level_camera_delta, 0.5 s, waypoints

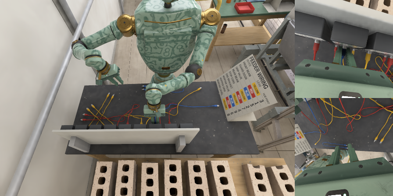R -211 654 496, 35 94 0, -94 35 -5, 26. L -10 772 281, 1 89 -46, -100 1 1, 13. Base. Camera 969, -6 86 51, 100 7 0

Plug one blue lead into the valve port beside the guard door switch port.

R500501498500500500500 L500500500499499500513 B500500500
